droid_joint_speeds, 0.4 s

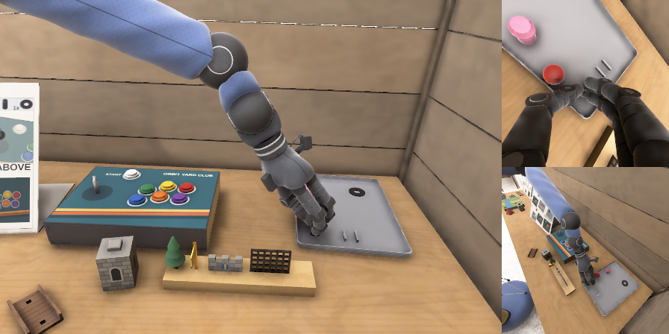R joints 82 25 117 106 37 -11 -30, 165 -943 37, -34 -39 -85, -94 14 32, 3, tips 0 -15 177, 15 8 177, -15 13 178. Torso joints 795. Base. Camera -149 -472 443, 65 -60 -47, -67 -75 3

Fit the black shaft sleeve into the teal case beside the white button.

[0.03, -0.01, -0.04, 0.02, 0.03, 0.01, -0.03, 1.00, 0.000, 0.000, 0.000, 0.000, -0.003, -0.001, 0.000, -0.003, -0.001, 0.000, 0.000, 0.000, 0.000]
